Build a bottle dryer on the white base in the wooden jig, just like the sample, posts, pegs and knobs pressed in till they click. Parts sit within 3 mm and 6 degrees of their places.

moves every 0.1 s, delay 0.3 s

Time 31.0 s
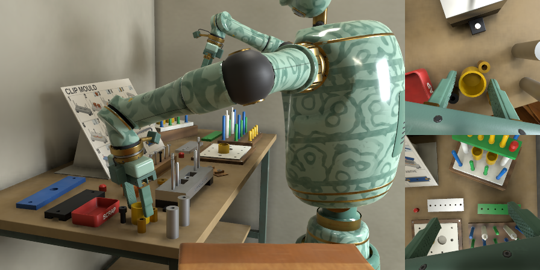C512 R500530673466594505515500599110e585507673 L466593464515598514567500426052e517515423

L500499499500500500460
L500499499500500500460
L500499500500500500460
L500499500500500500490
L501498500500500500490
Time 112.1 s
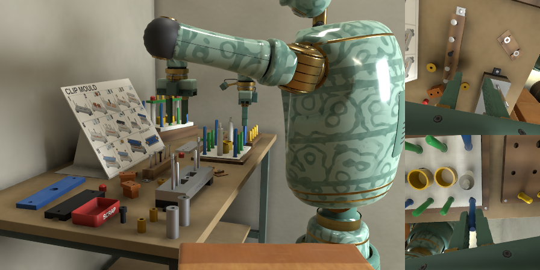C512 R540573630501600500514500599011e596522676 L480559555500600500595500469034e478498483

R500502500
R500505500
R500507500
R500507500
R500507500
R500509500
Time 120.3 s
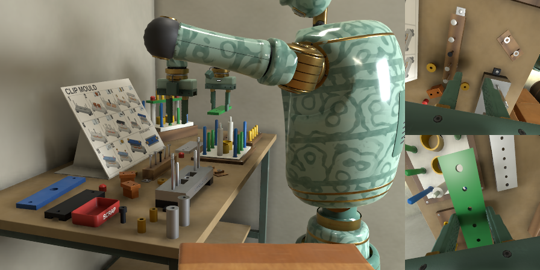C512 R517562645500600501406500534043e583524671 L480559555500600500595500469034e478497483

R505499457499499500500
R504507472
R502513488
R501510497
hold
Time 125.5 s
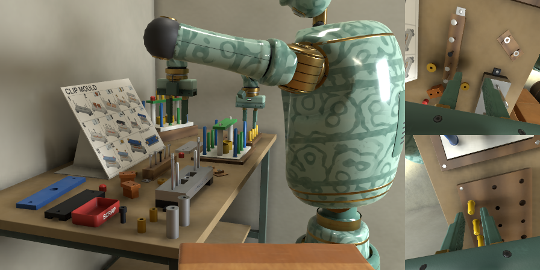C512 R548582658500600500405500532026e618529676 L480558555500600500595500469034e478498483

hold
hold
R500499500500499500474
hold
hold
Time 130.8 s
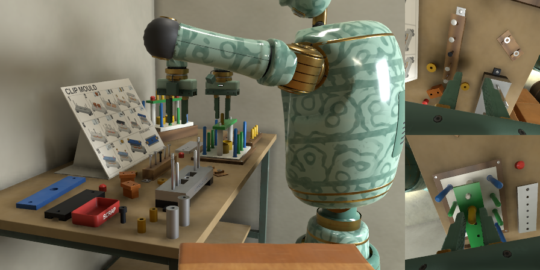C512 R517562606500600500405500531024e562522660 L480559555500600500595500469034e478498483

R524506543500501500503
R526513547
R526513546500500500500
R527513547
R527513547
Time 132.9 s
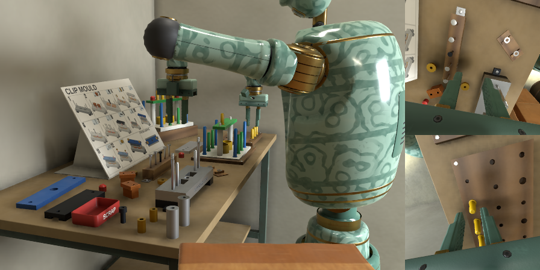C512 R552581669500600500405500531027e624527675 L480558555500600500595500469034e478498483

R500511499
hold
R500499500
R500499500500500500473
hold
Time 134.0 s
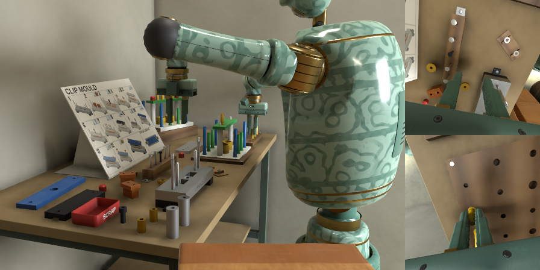C512 R552589669500600500405500531011e624530675 L480559555500600500595500469034e478498483

R497456493
R491454483
R485457473
R480468464
R476476457
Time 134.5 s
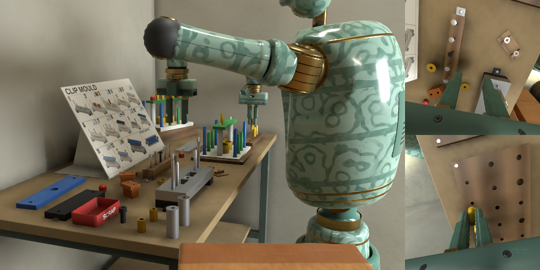C512 R551576668499600500405499531011e623526676 L480559555500600500595500469034e478498483

R474482453
R473485452
R473487452
R474487453
R474486452
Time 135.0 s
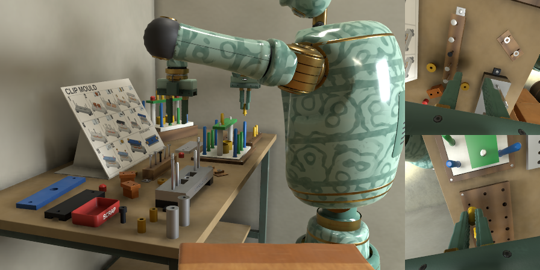C512 R540560648500600501405500531011e604523677 L480559555500600500595500469034e478498483

R474488453e452490481
R476496457e457498479
R479507463
R488515478
R495518491
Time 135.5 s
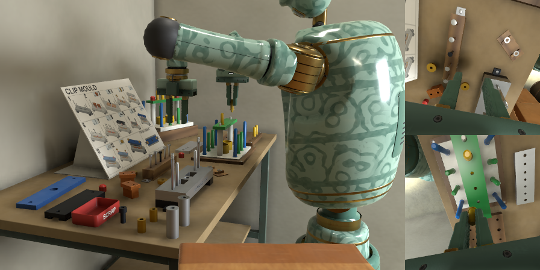C512 R526553623501600501405500531011e577516670 L480558555500600500595500469034e478498483

R500512499
R501504500
hold
hold
R500502500
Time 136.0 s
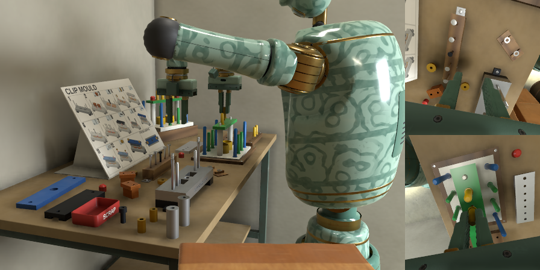C512 R519559613500600500405500531011e568520664 L480559555500600500595500469034e478498483

R500505500
R500507499
R500507499
R501505500
R501505500
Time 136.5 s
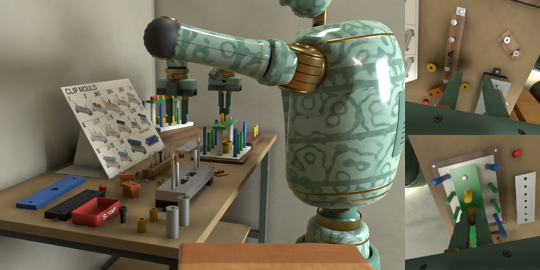C512 R519560613500600500405500531011e568521664 L480559555500600500595500469034e478498483

R500506500
R500507500
R501507500
R501508500
hold
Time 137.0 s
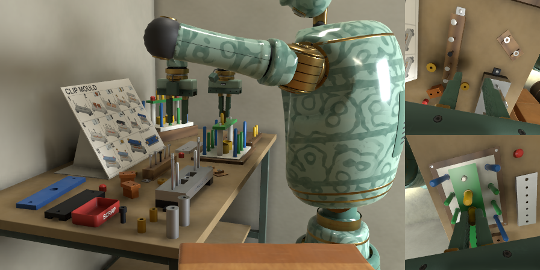C512 R519562612500600500405500531011e568523664 L480558555500600500595500469034e478498483

hold
R500503500
R500502500500500500513
hold
R501501500500500500500
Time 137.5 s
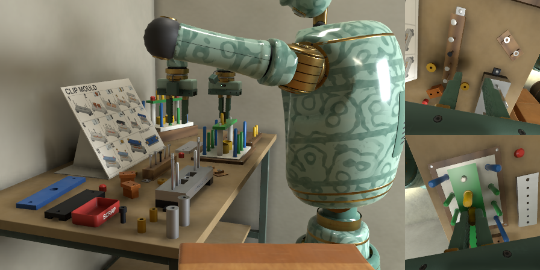C512 R519564612500600500405500531011e568524664 L480559555500600500595500469034e478498483

R501499500
R501498500
R500491500
R501483502
R507480512
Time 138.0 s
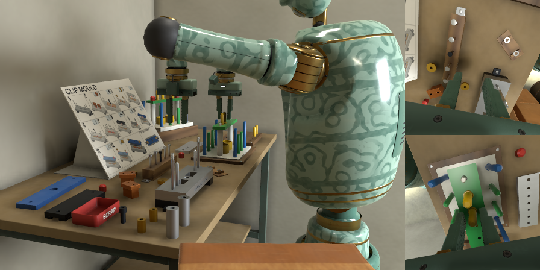C512 R519564612500600500405500531024e568524664 L480558555500600500595500469034e478498483

R514483524e522492514
R520497535e533504518
R523511542500500500503e542513519
R525517546e547516517
R525517546e547514513
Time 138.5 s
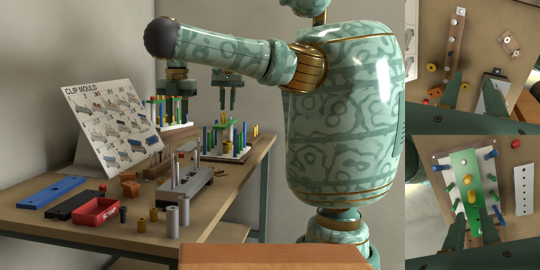C512 R523556620499600500405499531024e573519667 L480558555500600500595500469034e478498483

R526517546e547513509
R525517546
R525517546
R525517545
R525517546
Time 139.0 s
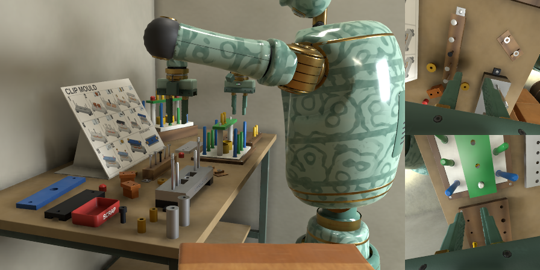C512 R536565644499600500405500531027e597526675 L480558555500600500595500469034e478498483

R524516545
R523516544
R522515540
R516513528
R509511516
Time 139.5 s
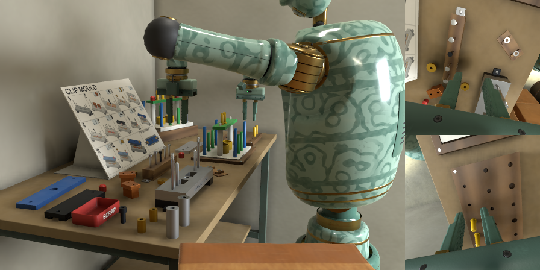C512 R550575669500600500405500531027e620528676 L480558555500600500595500469034e478498483

R504507506
hold
hold
hold
R500508500
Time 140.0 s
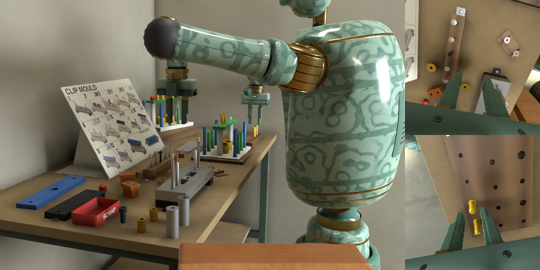C512 R555581680500600500405500531027e628526675 L480559555500600500595500469034e478498483

R500516500
R500520500
R500518500
R500511499
hold
hold
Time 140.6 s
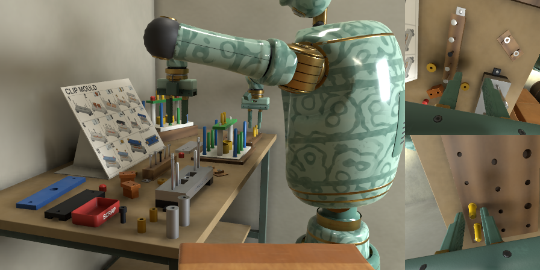C512 R555586680500600500405500531027e628528674 L480559555500600500595500469034e478498483

R500499500500500500473
hold
hold
hold
R501498500
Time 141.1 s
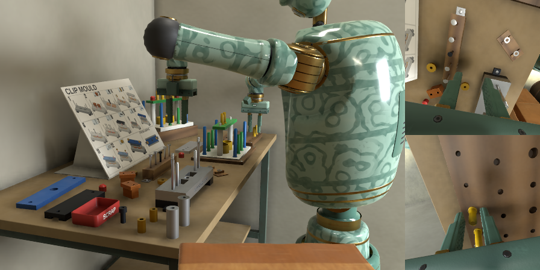C512 R555589680500600500405500531013e628529674 L480558555500600500595500469034e478498483

R501490500
R500481498
R497468493
R493460486
R486461474500500499500
R480468463
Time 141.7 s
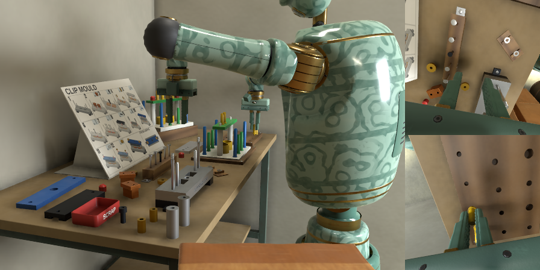C512 R555587680500600500405500531011e628527674 L480559555500600500595500469034e478498483

R476475457
R475480454
R475482453
R475482453
R474481453
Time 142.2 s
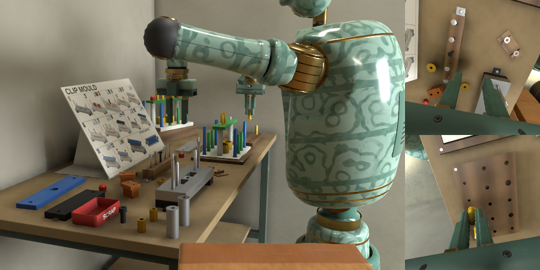C512 R547568665500600501405500531011e617526676 L480559555500600500595500469034e478498483

R474481453
R475482453
R476484454
R477492457e457494484
R480502463
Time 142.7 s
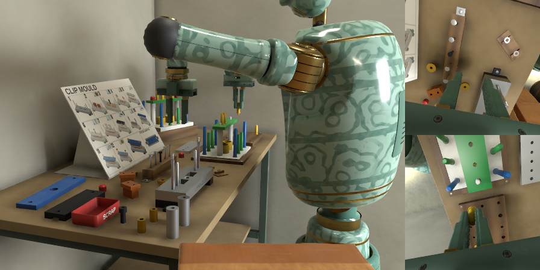C512 R533558640501600501405500531011e593522675 L480559555500600500595500469034e478498483

R487512476
R495516491
R500512499
hold
hold
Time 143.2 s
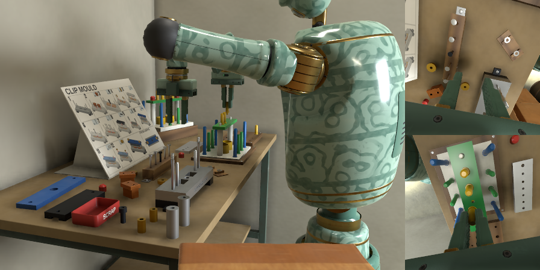C512 R522556620501600501405501531011e573519668 L480559555500600500595500469034e478498483

hold
R500503500
R500506501
R500507500
R501507500
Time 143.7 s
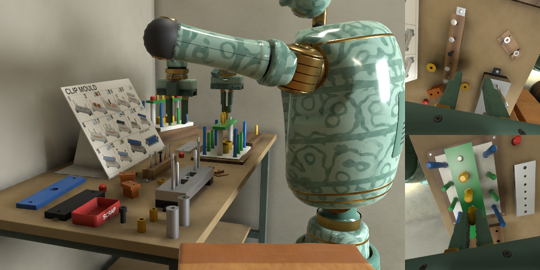C512 R522559619500600500405500531011e573522667 L480559555500600500595500469034e478498483

R501506500
R500505500
R500506500
R500507500
R501508500
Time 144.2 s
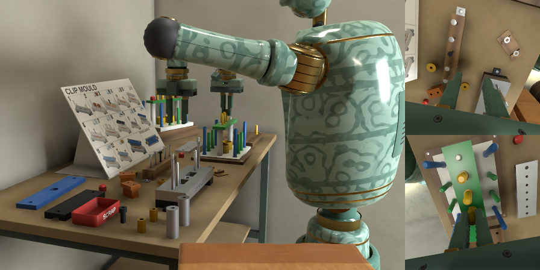C512 R522562620500600500405500531011e574524667 L480558555500600500595500469034e478498483

R501508500
R500506500
hold
hold
hold
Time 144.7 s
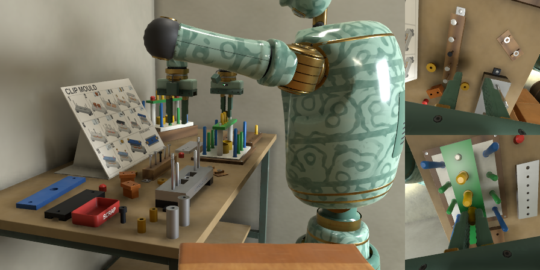C512 R522564620500600500405500531011e574525667 L480559555500600500595500469034e478498483

R501504500
R501503500500500500513
R500502500
hold
hold
R501498500
